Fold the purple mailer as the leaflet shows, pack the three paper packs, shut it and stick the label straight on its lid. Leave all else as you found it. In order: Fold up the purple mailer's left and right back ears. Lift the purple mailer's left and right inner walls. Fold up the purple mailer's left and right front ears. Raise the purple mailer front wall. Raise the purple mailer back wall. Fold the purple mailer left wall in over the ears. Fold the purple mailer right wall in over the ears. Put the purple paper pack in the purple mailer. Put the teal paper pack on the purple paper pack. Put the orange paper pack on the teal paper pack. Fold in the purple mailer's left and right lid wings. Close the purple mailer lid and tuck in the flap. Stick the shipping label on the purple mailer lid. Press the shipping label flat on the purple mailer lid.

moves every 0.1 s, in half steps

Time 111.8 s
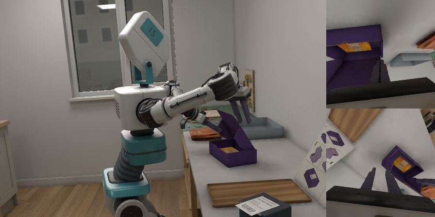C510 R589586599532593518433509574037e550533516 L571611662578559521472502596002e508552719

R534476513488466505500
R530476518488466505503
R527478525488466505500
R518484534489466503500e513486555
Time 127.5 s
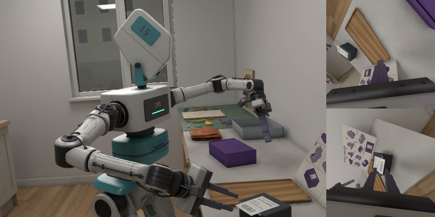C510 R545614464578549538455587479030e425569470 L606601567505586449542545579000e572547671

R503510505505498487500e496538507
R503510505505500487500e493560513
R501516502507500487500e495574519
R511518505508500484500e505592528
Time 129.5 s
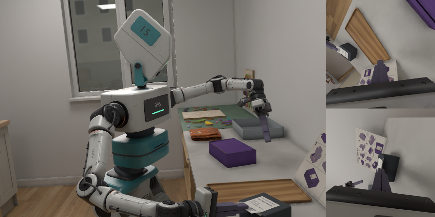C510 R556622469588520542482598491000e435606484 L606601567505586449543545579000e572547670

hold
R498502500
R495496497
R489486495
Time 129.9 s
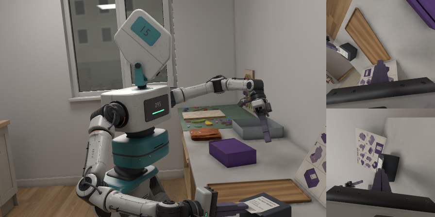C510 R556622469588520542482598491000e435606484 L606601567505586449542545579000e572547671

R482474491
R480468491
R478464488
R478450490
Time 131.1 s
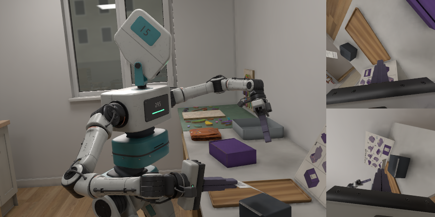C510 R547600465588521542481598491000e426596478 L606601567505586449542545579000e572547671

hold
B499500503
B494500513
B488500526
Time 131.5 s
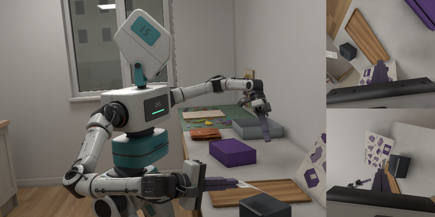C510 R548600466588521543481598491000e427596478 L606601568505586449542545579000e570547673

R501498504 L499498504 B482499540
B478499551
L500500502 B474499560
L500500502 B470498567
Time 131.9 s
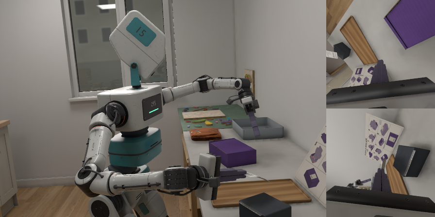C510 R560600486580521556483598488000e438596479 L601601596513586450529545585000e551547693

R500498502 B468498572
L498498501 B468498574
R502500500 B469498572
B470498568
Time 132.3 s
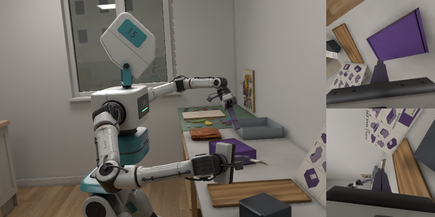C510 R570600518565521573486598484000e453596484 L586601635524586454510545589000e515547718

B473498561
R499502498 B477498552
L502502499 B482499542
L503502497 B488500529
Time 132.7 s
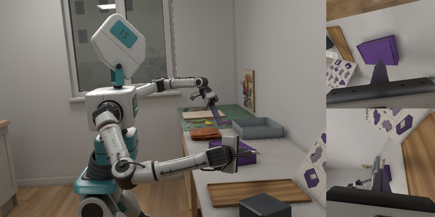C510 R573600542553521582489598482000e464596489 L569601659531585459495545589000e486547730

R500500498 B494500515
R499500496 L503500497
hold
hold
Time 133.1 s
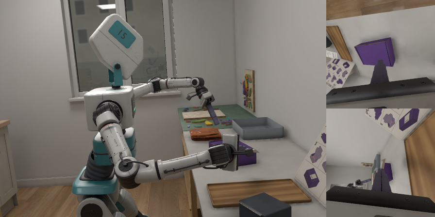C510 R573600545551521584489598482000e465596490 L567601663532586460493545589000e482547731

hold
hold
hold
R500502541500512500500
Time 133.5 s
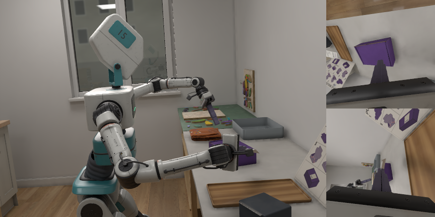C510 R573600545551521584489598482000e465596490 L567601663532586460493545589000e482547731

R500504582500522500500
R495504600500526500500e474494487
R497502594500526500500e490478483
R497500576500520500500e505474487 L505502497
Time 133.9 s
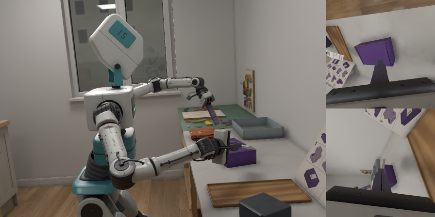C510 R573601562563522575486598483000e460595488 L567601663532586460493545589000e482547731

R498498557500514498500e513474491 L512502495
R498500547500512500500e516480496 L514502493
R496502548500512500500e514510510 L514502495
R494500554502512500500e512552534 L514504495
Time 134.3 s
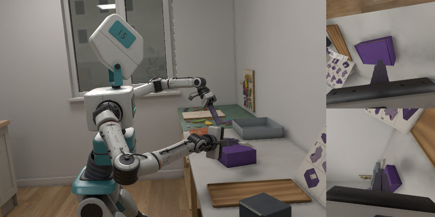C510 R573601576572522566485598485000e464593488 L570602662532586460493545589000e484547729

R498502557502514500500 L515504491500498500500
R503502554500516500500 L517504492
R503502563500518500500 L518504492
R505504580500522500500 L523504489
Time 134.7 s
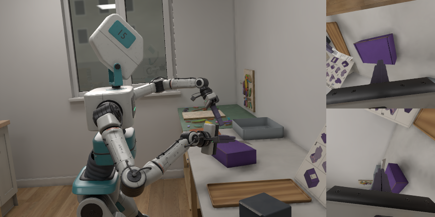C510 R572601590579521558483598488000e467611503 L573603660532586460492545589000e487547726

R504502590499526498500 L528504488
R503502594499528498500 L528504488498498500500
R499502595500528500500 L525506490
R492502595500526500500 L525506490
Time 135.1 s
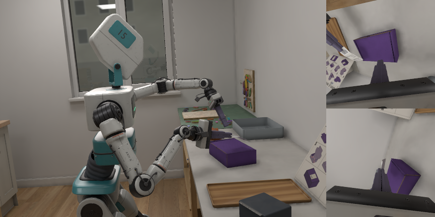C510 R573602610589521541480598491000e470628536 L579604657533585460491545589000e492548722

R488500594500526500500e481524654 L528504488
R485502591500526500500 L528504488500498498500
R484500570499520498500 L521504491
R492498533499510498500
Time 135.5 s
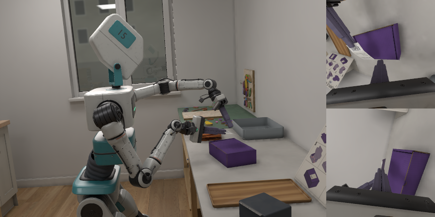C510 R570603629595521525479598495000e465631565 L584605655533585460491545589000e495549717

R499498506 L502500499
hold
hold
R506524501 L502500500
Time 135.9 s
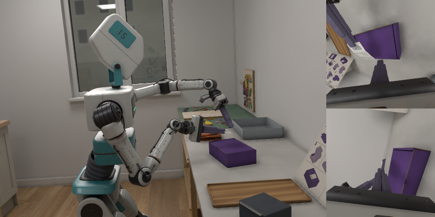C510 R570602630595521523480598495000e465630567 L585605655534585460491545589000e496549717

R510548501
R506554500
R500546500 L503502497
R496536501 L514510479
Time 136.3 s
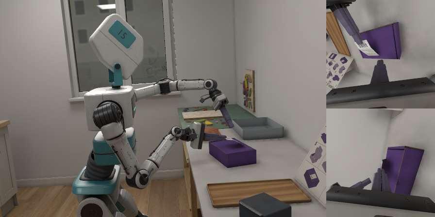C510 R571611630595521523480598495000e462632564 L585605655534585460491545589000e496549716

R496530499e494504484 L525522457
R494524499e498504483 L531530442
R495520497 L531536436
R494518499 L526538437e530512439
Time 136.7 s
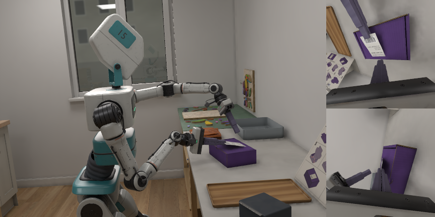C510 R570618629595521523480598495000e460633561 L591611643533585460491545589000e502553705

R496516499 L521540441
R498510500 L513540456
L507538473
L503532488
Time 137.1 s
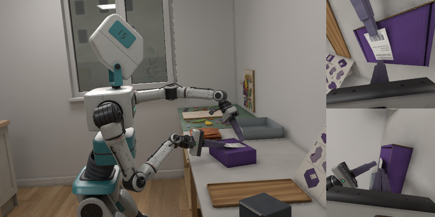C510 R569620629595521524480598495000e459634561 L594619634533585460491545589000e506556696

L501524496
L500514500
hold
hold
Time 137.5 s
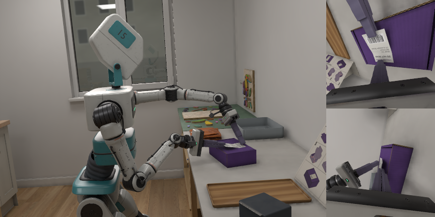C510 R569620629595521524480598495000e459633561 L594622633534585460491546589000e506558696

R498500500500500500513
hold
hold
hold
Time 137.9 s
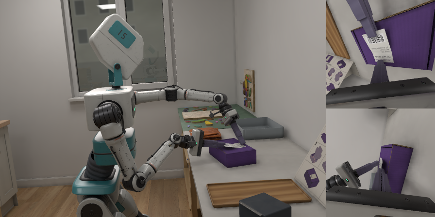C510 R569621629595521524480598495005e459634561 L594622633534585460491546589000e506558696

hold
hold
R492498498
R479492495
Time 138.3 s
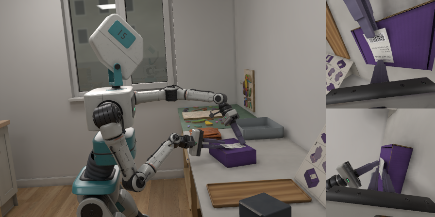C510 R569620629595521524480598495013e458634561 L594622633534585460491546589000e506558696

R469488492499500504500e496502484
R469484490498500508500
R485474494496502516495 L501498502
R506468501494502525500 L502482507
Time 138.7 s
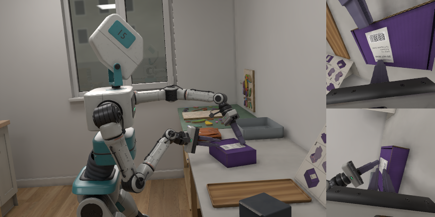C510 R563616627594527523474596493013e459634560 L594622633534585460491545589000e506558696

R534470511492500531487 L506474524
R564484516492498531500 L509480546
R583502523492498531500 L510500550
R593518526493500529500e597428531 L507516537
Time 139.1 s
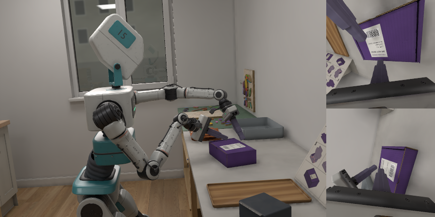C510 R575613631584549521452587488000e477624572 L596619641534585460491545589000e505557699

R591526523495500519500e583434515 L504522517
R582528517500502508500 L502520507
R561528513501500502500 L500514502
R535526507
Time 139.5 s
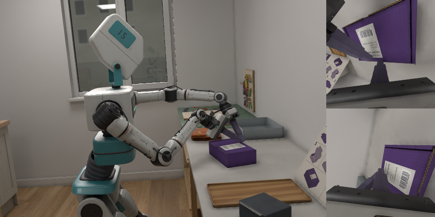C510 R592618635579558520444581486000e490612575 L597622643534585460491546588000e505560700

R516524502
R506520500
R490516498
R471508493
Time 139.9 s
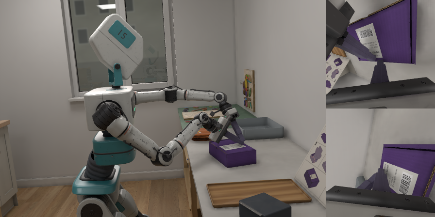C510 R593622635580557520445582486000e489613575 L597622643534585460491546588000e505560700

R457508489
R453508488
R452510486
R452510488
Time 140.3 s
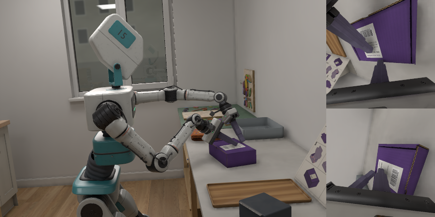C510 R585622633580556520445583486000e484619571 L597622643534585460491546588000e505560700

R452510488
R452510488
R452510488
R450510485
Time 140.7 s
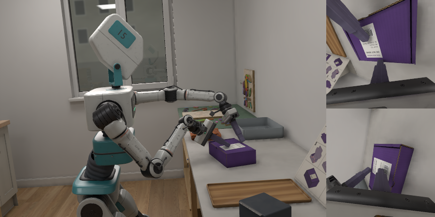C510 R574622631580556521446583486000e478624569 L597622643534585460491546588000e505560700

R460508488
R481508495
hold
hold
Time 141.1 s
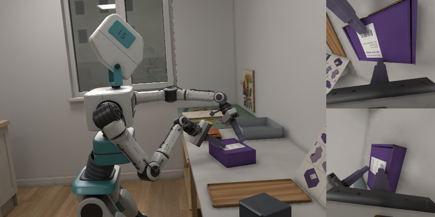C510 R569623629580556520445583486000e475626567 L597622643534585460491546588000e505560700

R494490499 L499486506
R490468498 L492464515
R483440496 L475440533e480460545
R472428489500500502515 L458428551500500500515e467450566
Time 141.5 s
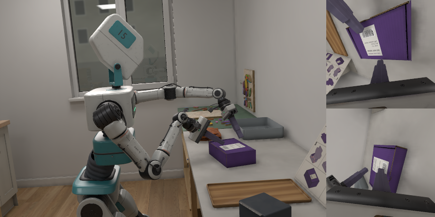C510 R567616629579557520444582486000e477624569 L594615647534585460491545589000e503555705

R470436464498502508500 L446430558e456462576
R473452435497502512530 L443436556500500502530e454468569
R474460423496500516500 L443438556
R476464426494500515500 L446444550
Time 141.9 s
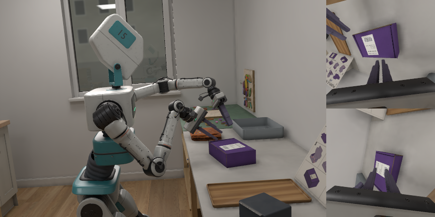C510 R561604617575564519438577485030e482621569 L582600659534585460490545589020e492547720

R485478455496500509500 L465466532
R496494484
hold
L500500498
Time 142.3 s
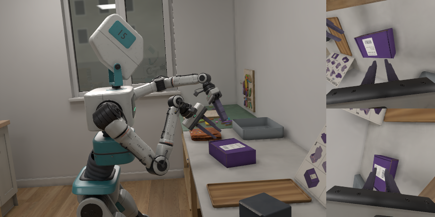C510 R558601611572567518435574484030e484620568 L578596663534585460490545589030e489546725

hold
hold
hold
hold
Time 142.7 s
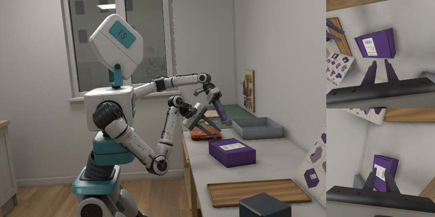C510 R558601611572567518435574484030e484619568 L578596663533585460490545589030e489546724

hold
hold
hold
hold
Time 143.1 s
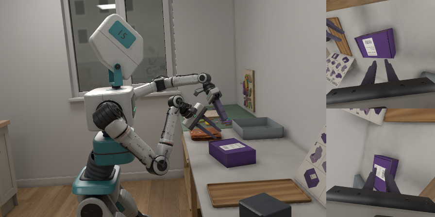C510 R559601611572567518435574484030e485619568 L578596663533585460490545589030e489546724

done
